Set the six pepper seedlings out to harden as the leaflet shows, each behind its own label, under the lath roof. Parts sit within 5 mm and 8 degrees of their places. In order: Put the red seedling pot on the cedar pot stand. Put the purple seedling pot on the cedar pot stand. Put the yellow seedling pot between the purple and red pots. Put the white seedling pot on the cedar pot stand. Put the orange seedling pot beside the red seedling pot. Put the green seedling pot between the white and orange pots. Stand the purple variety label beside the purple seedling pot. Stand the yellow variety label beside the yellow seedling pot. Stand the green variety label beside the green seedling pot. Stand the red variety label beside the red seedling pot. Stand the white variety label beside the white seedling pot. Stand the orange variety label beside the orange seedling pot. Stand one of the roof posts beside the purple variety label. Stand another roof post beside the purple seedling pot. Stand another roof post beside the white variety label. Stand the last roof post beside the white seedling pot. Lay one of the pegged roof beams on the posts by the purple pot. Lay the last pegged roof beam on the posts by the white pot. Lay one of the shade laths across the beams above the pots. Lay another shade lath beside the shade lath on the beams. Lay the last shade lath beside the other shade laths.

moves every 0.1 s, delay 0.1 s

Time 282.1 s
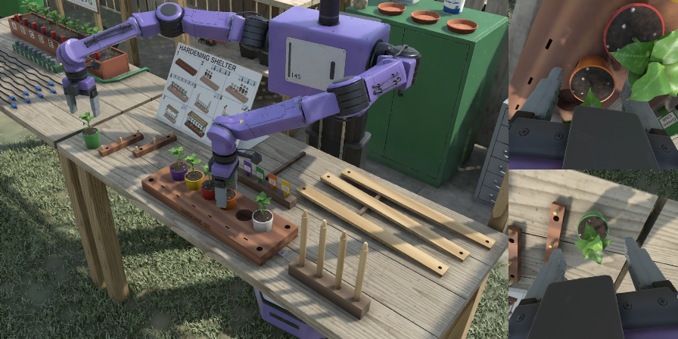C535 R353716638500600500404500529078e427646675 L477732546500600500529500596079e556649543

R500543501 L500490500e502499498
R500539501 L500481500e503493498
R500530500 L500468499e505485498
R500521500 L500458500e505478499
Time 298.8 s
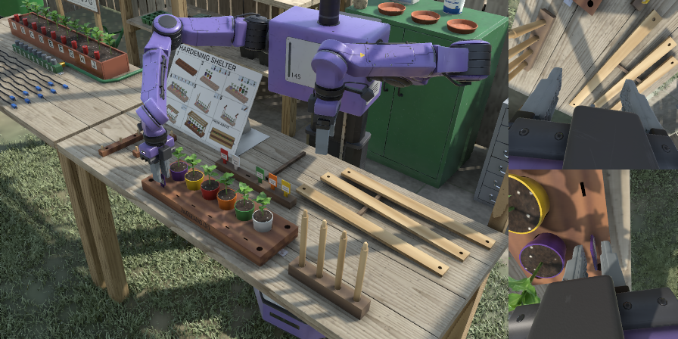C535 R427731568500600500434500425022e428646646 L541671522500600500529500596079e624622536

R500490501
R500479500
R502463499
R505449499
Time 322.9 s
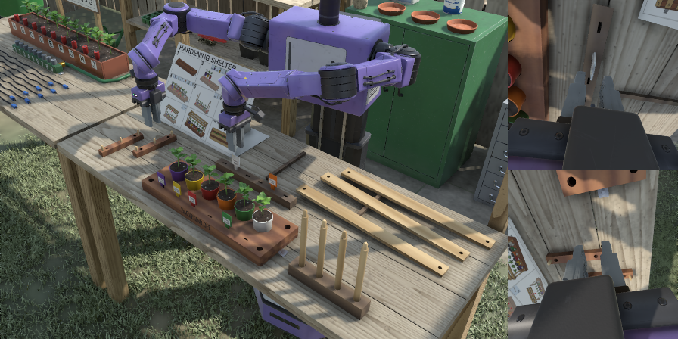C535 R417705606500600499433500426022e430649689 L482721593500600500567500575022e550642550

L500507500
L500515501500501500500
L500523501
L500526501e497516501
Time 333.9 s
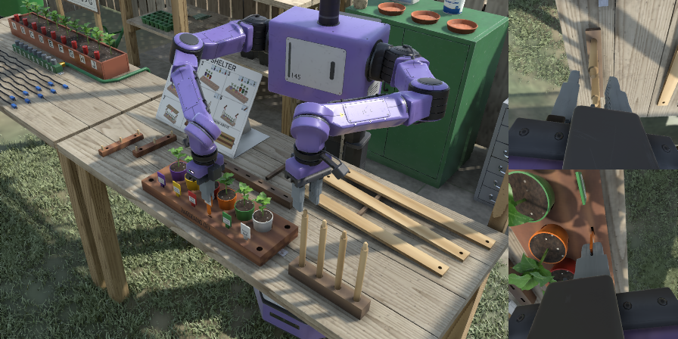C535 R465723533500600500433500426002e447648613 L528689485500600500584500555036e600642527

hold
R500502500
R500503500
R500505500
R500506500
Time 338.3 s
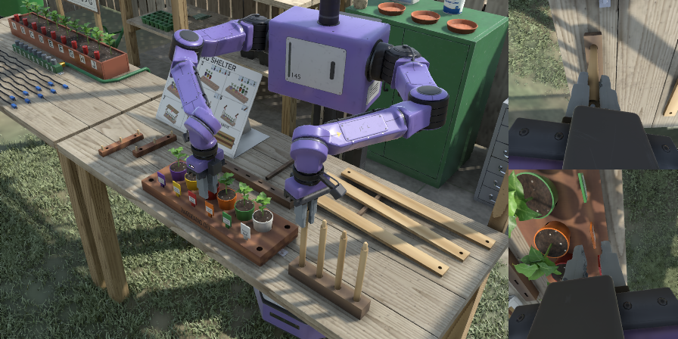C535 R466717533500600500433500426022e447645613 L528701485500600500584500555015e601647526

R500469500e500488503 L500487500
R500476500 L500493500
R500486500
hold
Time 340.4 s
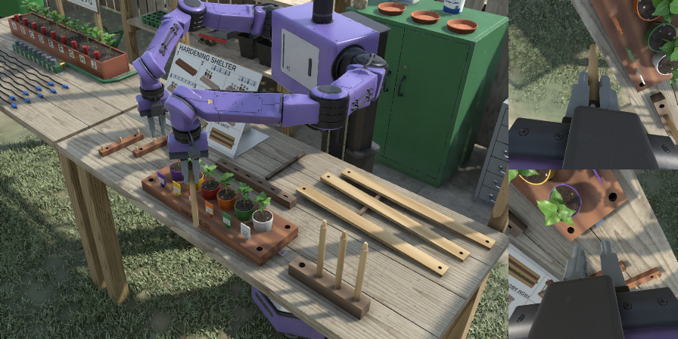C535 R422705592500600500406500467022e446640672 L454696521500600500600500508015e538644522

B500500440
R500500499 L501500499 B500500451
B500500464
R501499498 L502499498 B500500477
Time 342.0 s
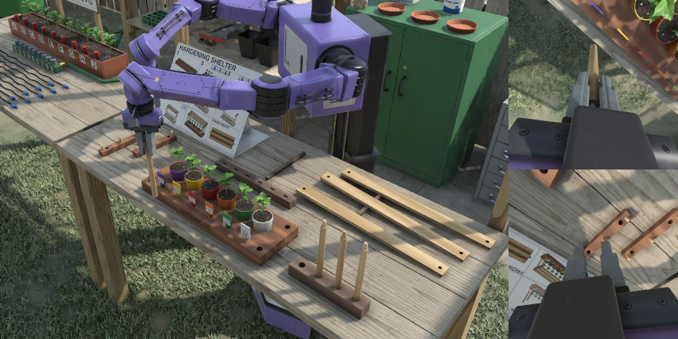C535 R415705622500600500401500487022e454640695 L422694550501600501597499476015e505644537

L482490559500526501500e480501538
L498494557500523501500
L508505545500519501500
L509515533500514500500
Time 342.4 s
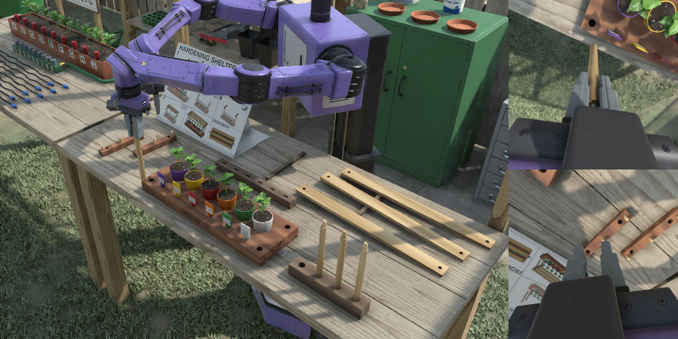C535 R414705622500600500401500487022e454640695 L414691568500600500586500450015e496644552

L506522518500509500500
L503521509
L501514503
hold
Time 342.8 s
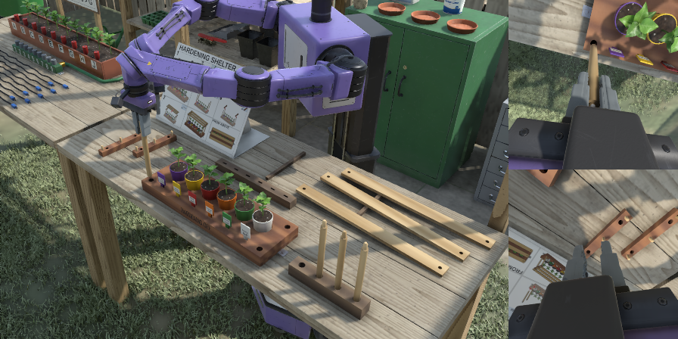C535 R414705622500600500401500487022e454640695 L416697576500600499579500439015e496646551

hold
hold
L500500500
hold
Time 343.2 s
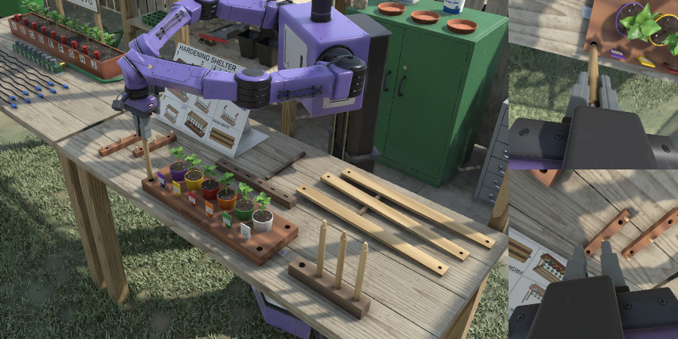C535 R414705622500600500401500487022e454640695 L416699576500600499579500439015e496647551

L500501500
L501502501
L501503501
L501505501
L501506501
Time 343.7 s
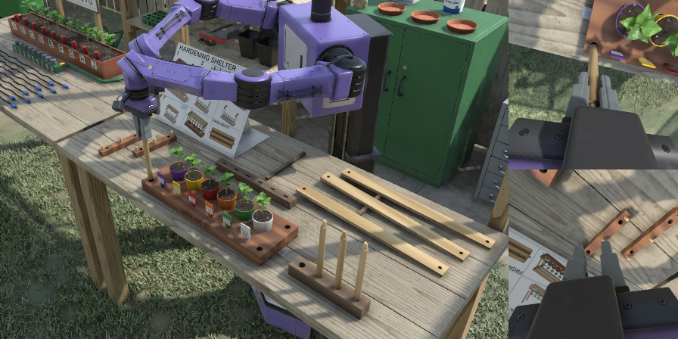C535 R414705622500600500401500487022e454640695 L416699577500600499579500439015e496647551

L500507501
L500507500
L500507500
L500508500
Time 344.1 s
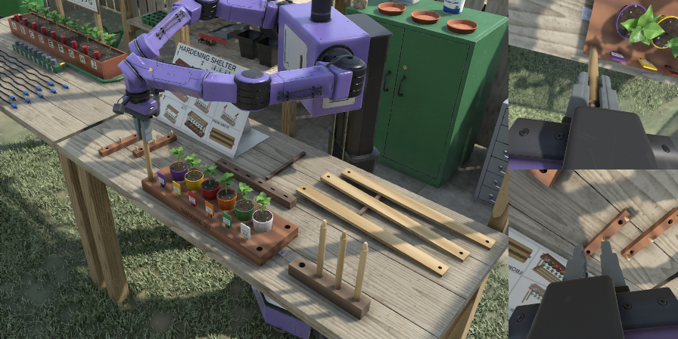C535 R414705622500600500401500487022e454640695 L416702577500600499579500439015e496648550

L500508500
L500508500
L500507500
L500507500e499507500
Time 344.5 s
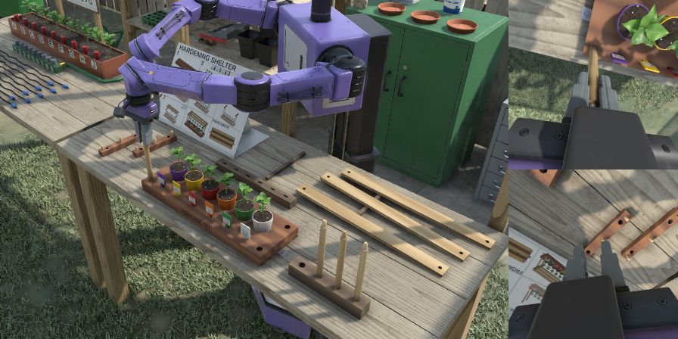C535 R414705622500600500401500487022e454640695 L416704577500600499579500439015e496649550

L500507500
L500506500
hold
L501502500
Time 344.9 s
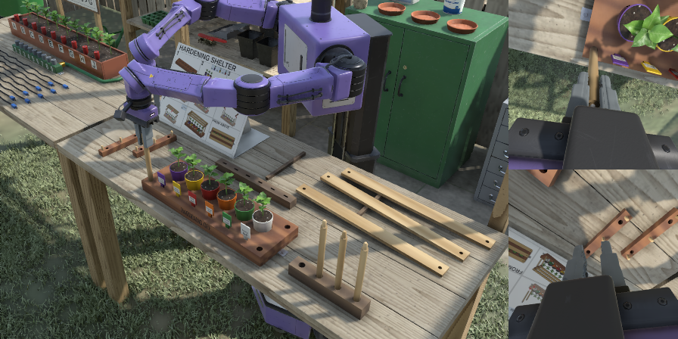C535 R414705622500600500401500487022e454639695 L416706577500600499579500439015e496651550

hold
hold
hold
R500491500 L500500500500500500521
R500483500
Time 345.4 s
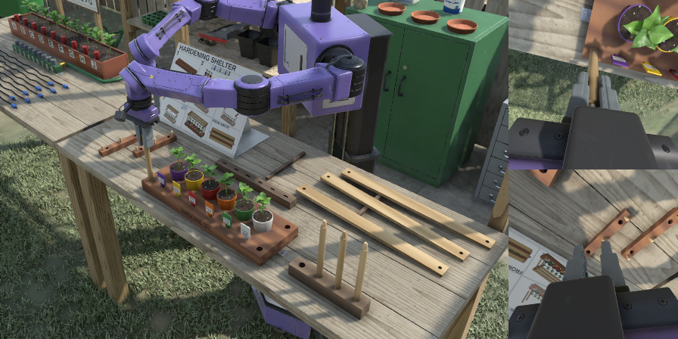C535 R414705622500600500401500487022e454639695 L416707577500600499579500439015e496651550

R500477500
R501479500 L500498500
R501486500 L500490500
L500480500
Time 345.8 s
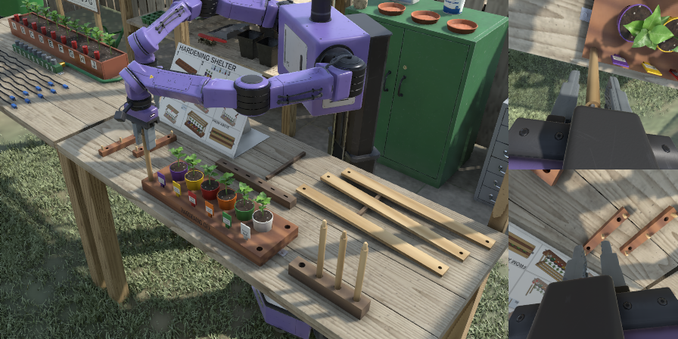C535 R415699622500600500401500487022e454636695 L416707577500600499579500439036e496651550

L500470500
L500463501
L500457500
L500455500e499481507
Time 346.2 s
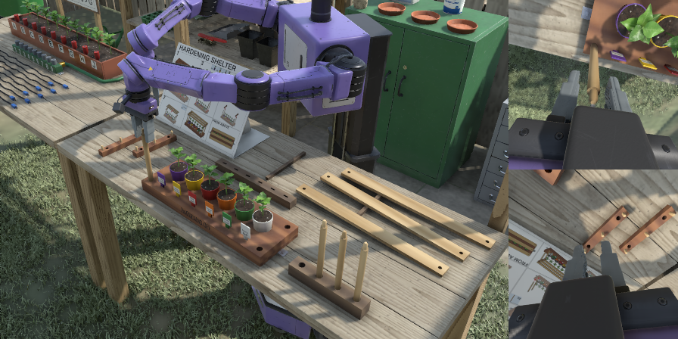C535 R414697622500600500401500487022e455635695 L416699577500600499579500439036e496647550

L500461500e499485507
L501471500
L500483500
hold
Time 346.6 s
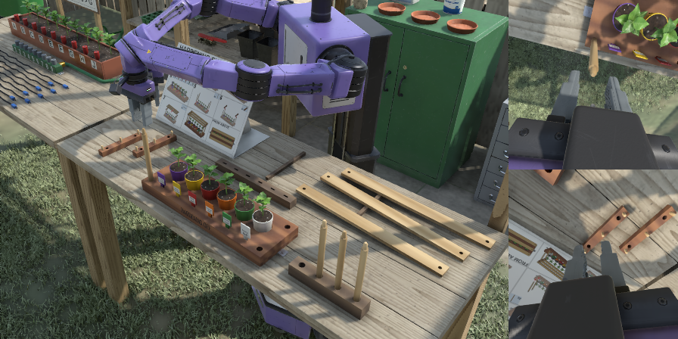C535 R415697622500600500401500487022e455636695 L416686577499600499579500439036e496642552

L500497500
hold
hold
hold
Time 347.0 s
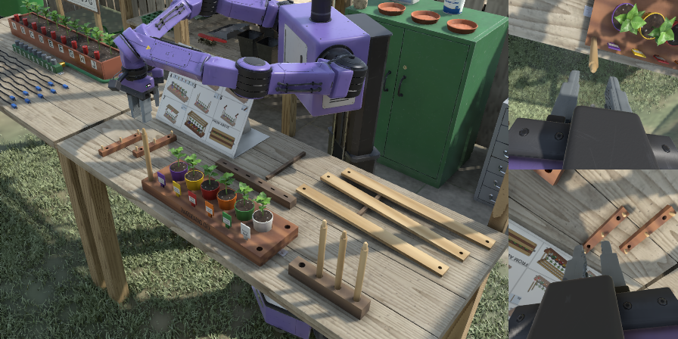C535 R415697622500600500401500487022e455636695 L416684577500600499579500439036e496641553

hold
hold
B500500506
B500500520
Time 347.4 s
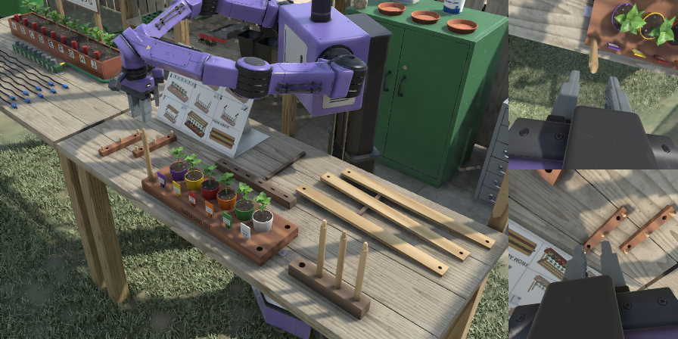C535 R415697622500600500401500487022e455636695 L416684577500600499579500439036e496641553

R500500499 L501500499 B500500540
R501500497 B500500557
R502500495 L502500495 B500500568
R502499496 L502500496501499500500 B500500571
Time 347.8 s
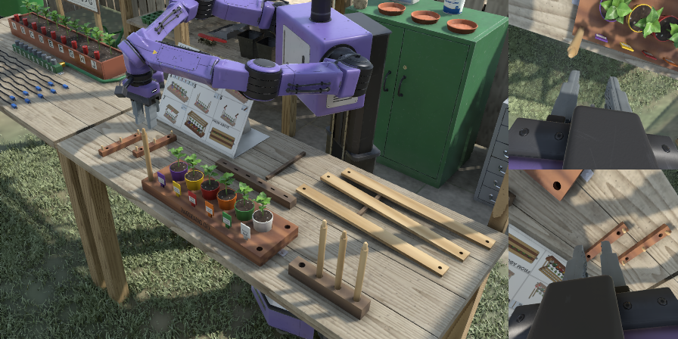C535 R417697609500600500402500478022e451636686 L423684565500600499584500446036e505641547

B500500569
R500499501 B500500560
B500500546
R499500502 L499500502 B500500527
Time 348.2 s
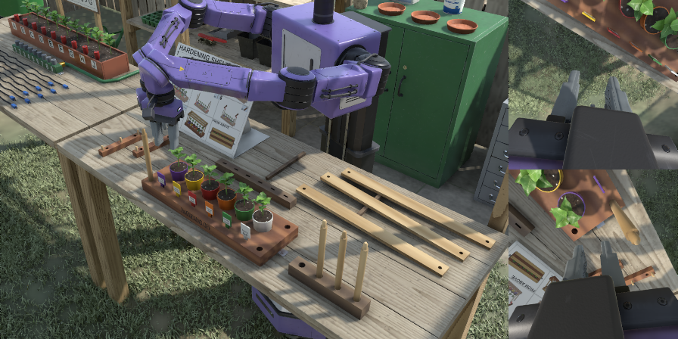C535 R427697582500600500408500460022e445636664 L441684539500600500593500464036e525641538

L498500502
R498500503 L497500503500501500500
hold
hold
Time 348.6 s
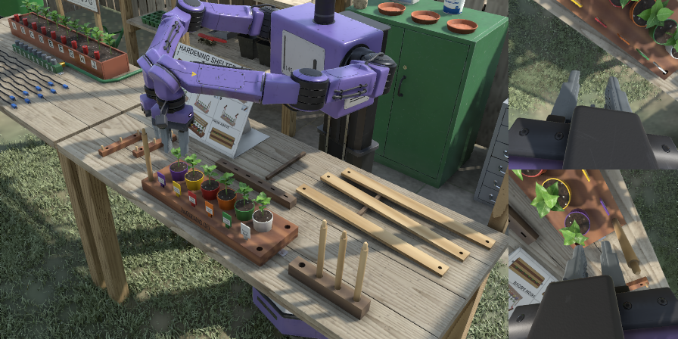C535 R430697576500600500410500456022e445636658 L447684534500600500595500468036e530641537

hold
hold
hold
hold
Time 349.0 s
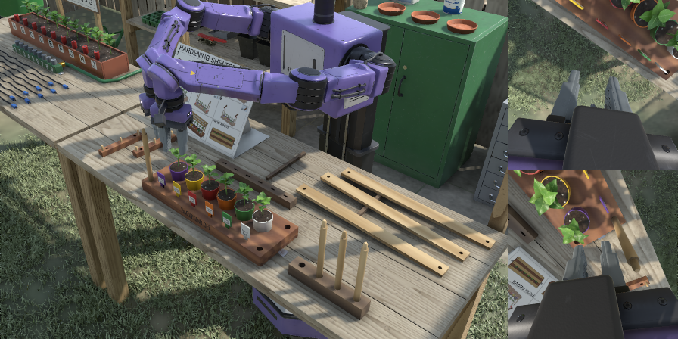C535 R430697576500600500410500456022e444635659 L446684534500600500595500467036e529641537

hold
R498501513 L510500494
R495502527 L522501486
R491504549 L540502474
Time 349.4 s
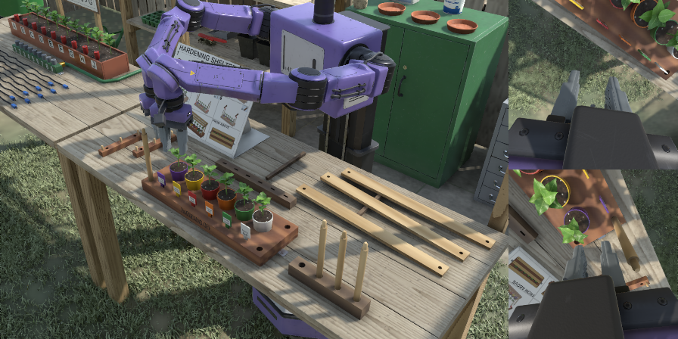C535 R430697577500600500410500456022e444635659 L446684534500600500595500467036e530641537

R488505565e486500565 L553503467e552503458
R486506577e488504575 L563503461e561505458
R485507583e494508579 L567503459e565507462
R484507584e501509579 L569503457e566507469
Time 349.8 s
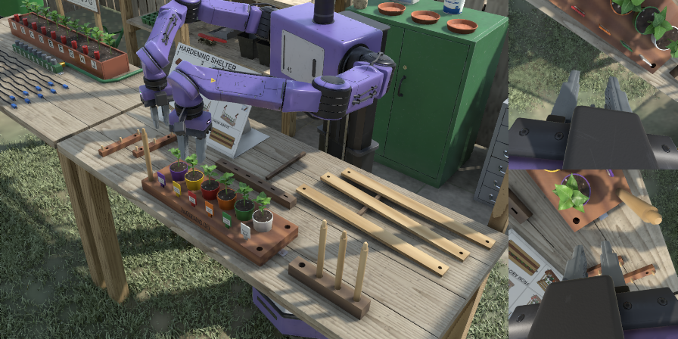C535 R426699595500600500410500456022e440635678 L461685525499600500595501467036e545641524

R484508584e508512578 L569504456e566507475
R484508584e514515576 L569504456e565508481
R485508584e520518573 L569504456e565507487
R485508583e525521569 L569504456e562509492
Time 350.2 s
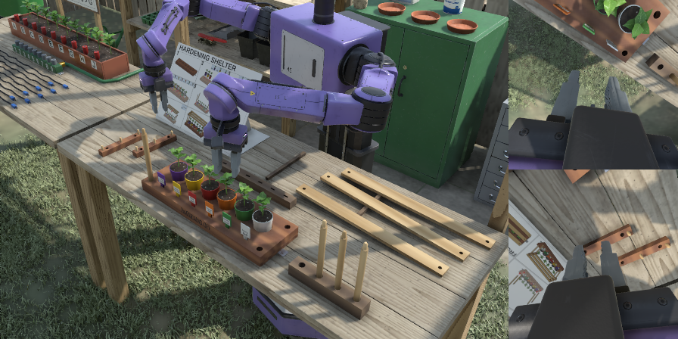C535 R420701622500600499410500456022e441638704 L483686511499600500595501467036e567643515

R485507580 L569504456e561509497
R486507572 L569504456e556511500
R488506562 L569504456
R491504548 L567504457
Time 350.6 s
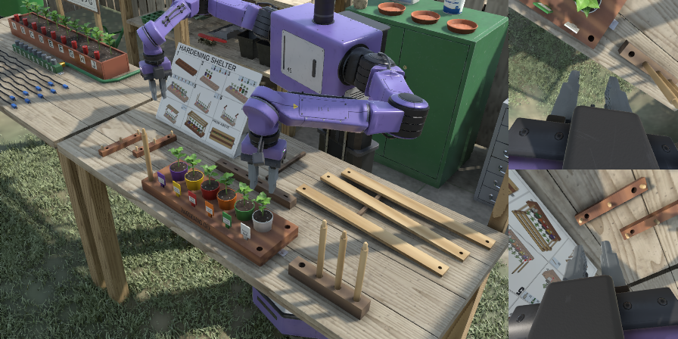C535 R415704649500600499410500456022e449646726 L506687497499600500595501467036e587646514

R493503535 L565504458
R496502520 L557504464500500499500
L548503469
L536502477
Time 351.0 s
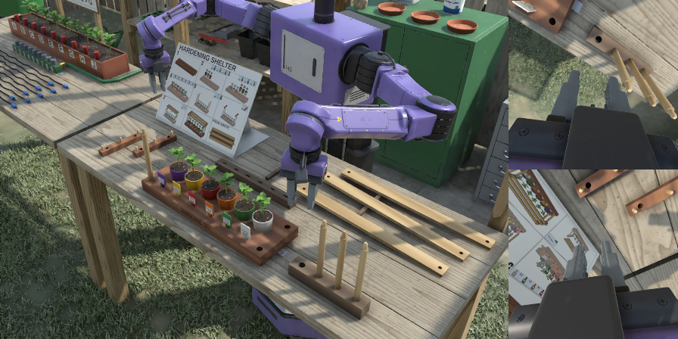C535 R413705662500600500410500456022e456649734 L527688483499600500595501467036e603649516

R499500501500500500500 L526501483
L515500490
hold
R500500500 L502500499
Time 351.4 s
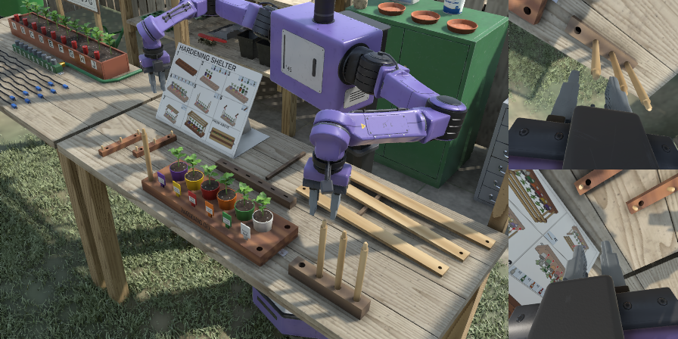C535 R412705662500600500410500456022e456650735 L538689477500600500595500467036e609650518

hold
hold
L500513500
L500526499
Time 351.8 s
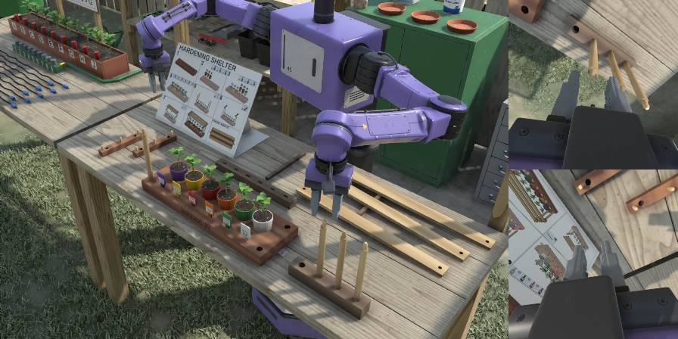C535 R412705662500600500410500456022e456650734 L538689476500600500595500467036e609650518

L500540499
L500544499
L500539500
L500531500
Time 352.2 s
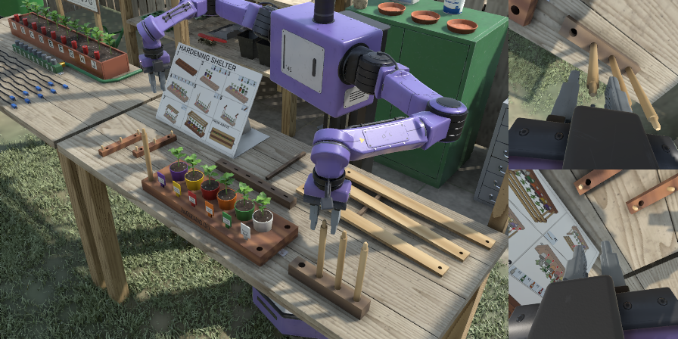C535 R412705662500600500410500456022e456650734 L538701476500600500595500467036e610652519

L500518501
L500510501
hold
hold
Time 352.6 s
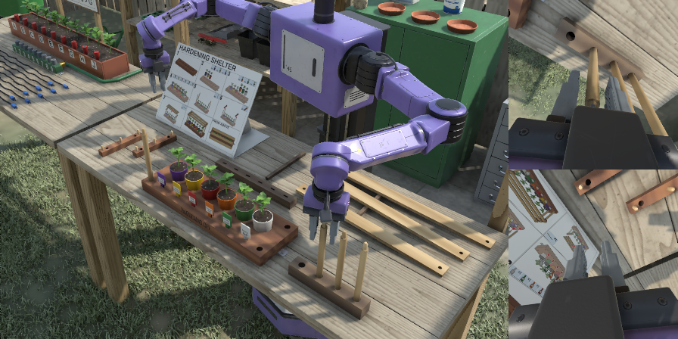C535 R412705662500600500410500456022e456650734 L538708476500600500595500467036e610653519

hold
L500500500500500500474
hold
hold
hold
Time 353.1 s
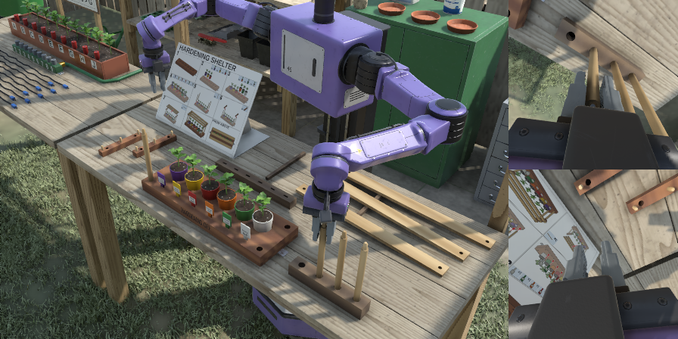C535 R412705662500600500410500456022e456650734 L538708476500600500595500467015e610653519

hold
L500500500500500500493
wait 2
L500490500
L500480500
L499467503
L497463509
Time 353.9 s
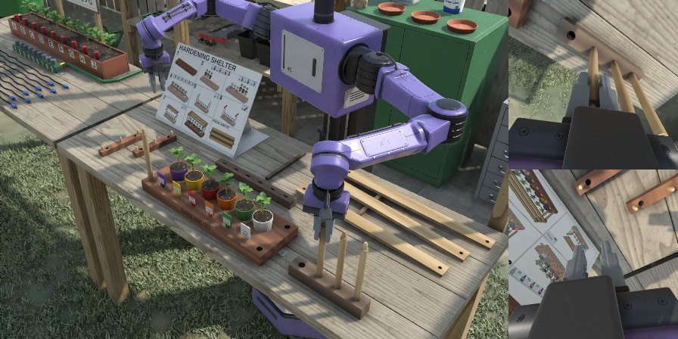C535 R412705662500600500410500456022e456650734 L538705476500600500595500467015e610652519

L490465529500501500500
L483473549500502500500
L478483566500503500500
L475491574500503499500e497500498
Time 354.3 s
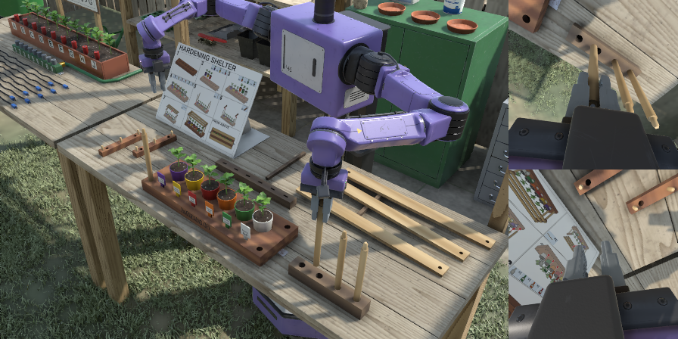C535 R412705662500600500410500456022e456650734 L535694483500600499594500467015e611651519

L474496577501504500500e493500497
L474499579501504500500e485501494
L474499578501504500500e480497493
L473499578501504500500
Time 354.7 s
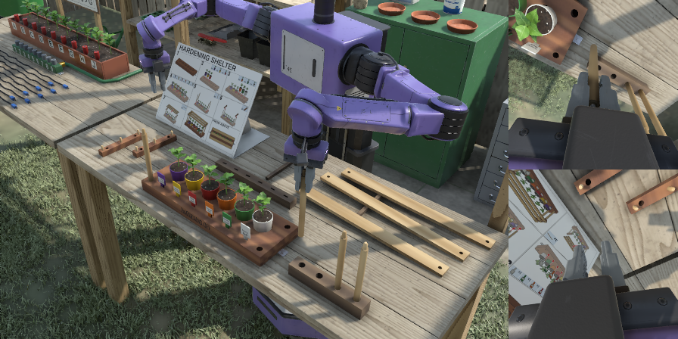C535 R412705663500600500410500456022e456650734 L527692507500600499593500463015e609650518

L471499577501504500500
L468499577501504500500
L463499574501504500500
L458499572501504500500e433486494
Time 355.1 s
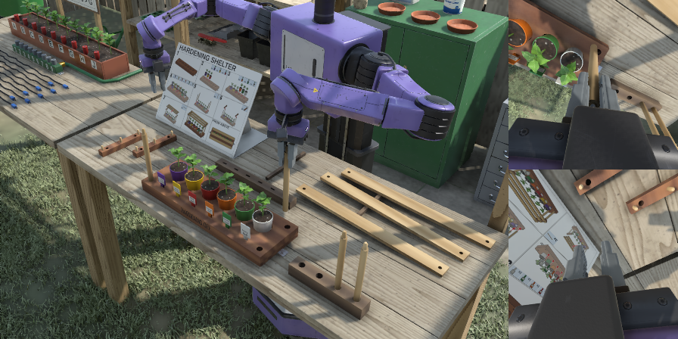C535 R412705662500600500410500456022e456650734 L517691532500600499591499459015e599648515

L453499568501504500500e426487499
L448499565501504500500e421487506
L444499560501504501500e420488514
L439499556501504501500e420492521
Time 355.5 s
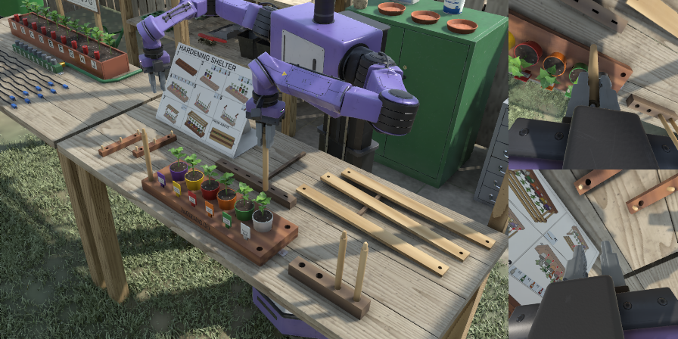C535 R412705662500600500410500456022e456650734 L503691554501600499589499455015e575643514

L435499552501504501500e423493528
L432499548501504501500e425497535
L430499545501504501500e430498541
L429499543500504501500e434501547
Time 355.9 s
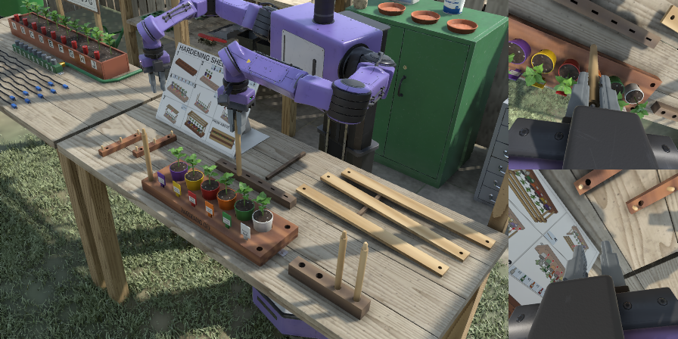C535 R412705662500600500410500456022e456650734 L483690571501600499587499451015e550640522

L429499543500503501500e438503553
L429499542500503501500e443504559
L430501541501503501500e447508565
L433504539501503502500e454510568
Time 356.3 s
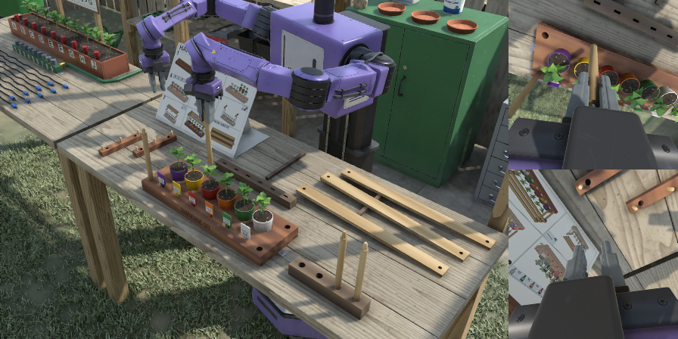C535 R412705662500600500410500456022e456650734 L459690585502600499585498447015e528640539

L442511534e462515565
L454519527500502502500
L472524517
L486524508
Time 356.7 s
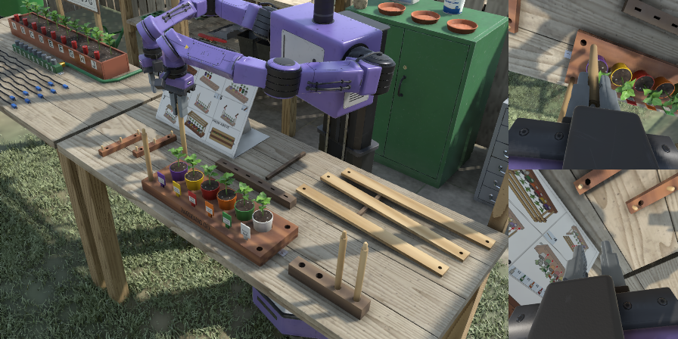C535 R412705663500600500410500456022e456650734 L440692597501600500583499445015e514644560

L495517502
hold
hold
hold
